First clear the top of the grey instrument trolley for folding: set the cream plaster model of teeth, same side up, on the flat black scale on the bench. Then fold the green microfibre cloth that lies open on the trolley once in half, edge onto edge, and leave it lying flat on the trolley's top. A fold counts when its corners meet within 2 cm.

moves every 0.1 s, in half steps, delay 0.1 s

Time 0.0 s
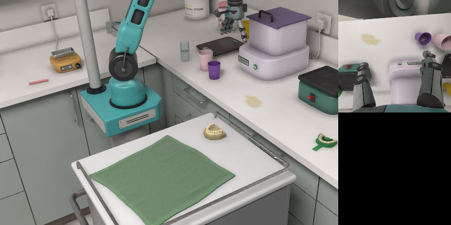C531 R553655655499600500451500587106t500436622i519562623m500562623r481562623

hold
R496506483500508500500t500503500i500496500m500496500r500496500
R488514459499520497500t500507500i500495500m500495500r500495500
R479524428500534496500t500504500
R470532399500548496500t500503500i500496500m500496500r500496500
R465538384498554495500t500503500i500496500m500496500r500496500
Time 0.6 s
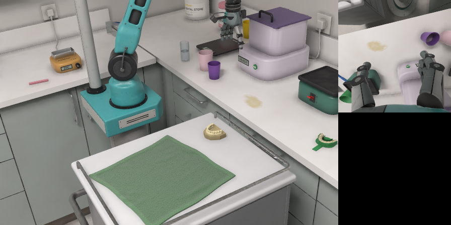C531 R549660641502600500473501596100t500442622i519557624m500557624r481557624

R462540381498556495500i500496500m500496500r500496500
R463540379498558495500t500503499
R464540377498558495500t500502500
R465540379498558495500t500513502i500494501m500494501r500494501
R465540379498558495500t500501500i500500499m500500499r500500499
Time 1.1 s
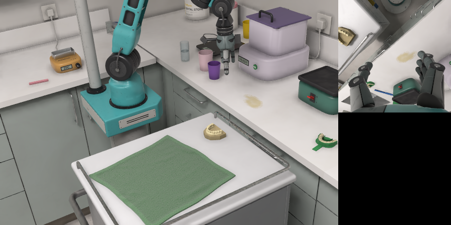C531 R540671608506600496526502596090t500447623i519552624m500552624r481552624

R465540379498558495500t500506501i500497500m500497500r500497500
R463540379498558495500t500496498i500503499m500503499r500503499
R463540379496558494500
R464540381496556494500t500496499
R468544389498554495500
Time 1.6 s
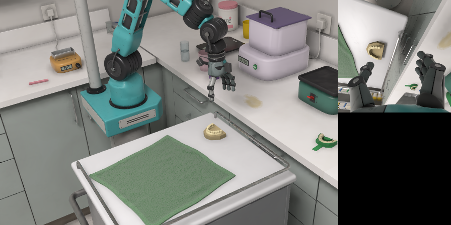C531 R530682575507599490573501569091t500447622i519552623m500552623r481552623

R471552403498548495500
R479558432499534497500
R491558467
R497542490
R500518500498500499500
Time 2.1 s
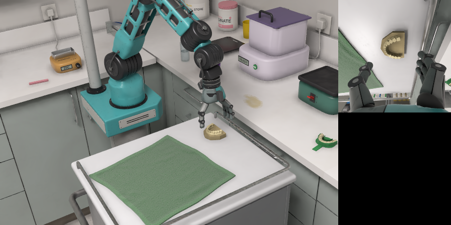C531 R525696560506599488588500548092t500446622i519553623m500553623r481553623

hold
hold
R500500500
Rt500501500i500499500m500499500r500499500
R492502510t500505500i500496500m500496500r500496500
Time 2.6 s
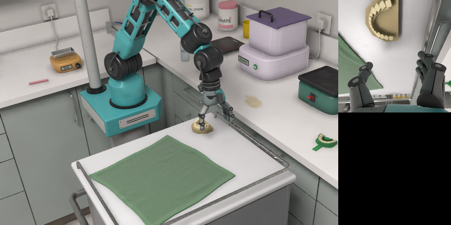C531 R525696560507599488588500548092t500446622i519552623m500552623r481552623

R479504522t500506501i500497501m500497501r500497501
R467506535500502500500t500519501i500491501m500491501r500491501
R459508546500504500500t500501500i500498500m500498500r500498500
R465518542t500503500i500497500m500497500r500497500
R477530526500502500500t500513499i500491500m500491500r500491500
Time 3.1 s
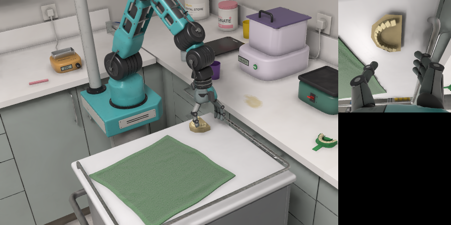C531 R517699569506599487588500547077t500455623i519546624m500546624r481546624

R492538510t500497499i500500499m500500499r500500499
R499538504t500494499i500504500m500504500r500504500
R500528500i500506500m500506500r500506500
Ri500503500m500503500r500503500
hold
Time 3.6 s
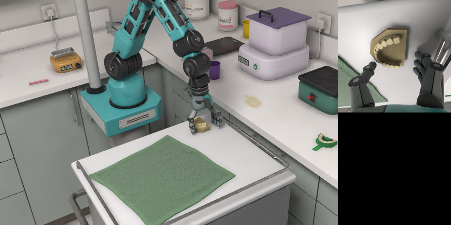C531 R516706571506599487589500546080t500452622i519547624m500547624r481547624

hold
R500496500
R500480500
R497462503
R485460516500502500500
R474470529500504500500
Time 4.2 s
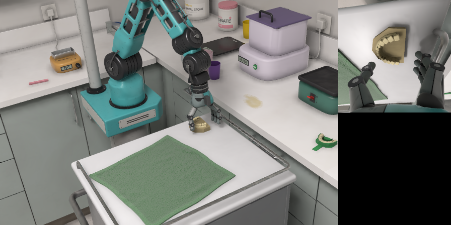C531 R515701571506599487589500546081t500452622i519547623m500547623r481547623

R477500527500504500500
R484526520
R492540510
R497536503
R500522500
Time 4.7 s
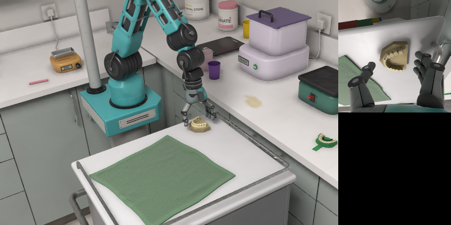C531 R511705576506599487590500544081t500452622i519547623m500547623r481547623

R498508499
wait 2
Rt500502500i500499500m500499500r500499500
Rt500506500i500496500m500496500r500496500
Rt500505500i500496500m500496500r500496500
Ri500496500m500496500r500496500
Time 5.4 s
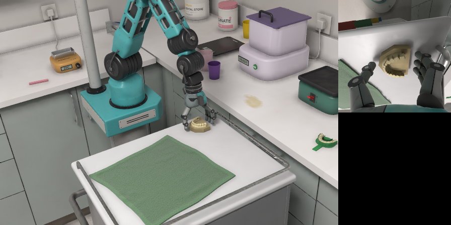C531 R511706576506599487590500544077t500454622i519545623m500545623r481545623

Ri500496500m500496500r500496500
Ri500495500m500495500r500495500
Rt500502500i500495500m500495500r500495500
Rt500503500i500495500m500495500r500495500
Rt500504500i500495500m500495500r500495500
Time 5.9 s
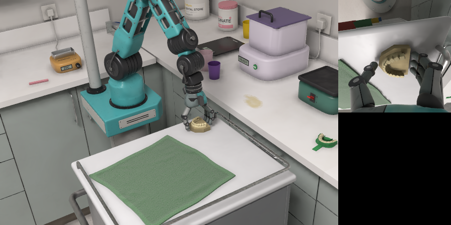C531 R511706576506599487590500544068t500457622i519539623m500539623r481539623

Rt500504500i500495500m500495500r500495500
Rt500504500i500495500m500495500r500495500
Rt500499500i500495500m500495500r500495500
Rt500503500i500499500m500499500r500499500
Rt500510500i500497500m500497500r500497500
Rt500517498i500495499m500495499r500495499
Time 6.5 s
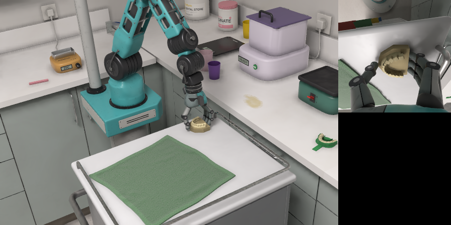C531 R511706576506599487590500544061t500458622i519534623m500534623r481534623

Ri500494499m500494499r500494499
Rt500516498i500492499m500492499r500492499
Rt500515499i500491499m500491499r500491499
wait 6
R502472501
R501444503
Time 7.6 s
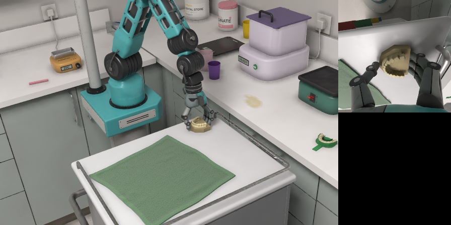C531 R511706576506599487590500544059t500461622i519534623m500535623r481535623

R502422511
R504416527500498500500
R508424563500486500500
R514440593500474500500
R517454613500470500500
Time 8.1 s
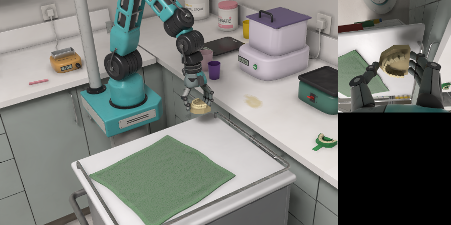C531 R512686586507599487586500550059t500461622i519534623m500535623r481535623

R517464622502470501500
R519470625502470501500
R519474623501470498500
R518476627501470498500
R518480627502470501500
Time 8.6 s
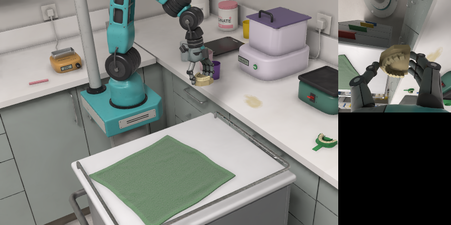C531 R517677619511599490569500572059t500461622i519534623m500535623r481535623

R520484626502470501500
R520488626503470499500
R520492626501470498500
R520494626500470500500
R520496627502470501500
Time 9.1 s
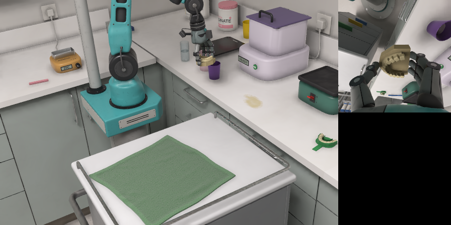C531 R522674653513599493546500589059t500461622i519534623m500535623r481535623

R520500627502472501500
R520500627501470498500
R520500626501470498500
R520500626502470501500
R522500626502470501500
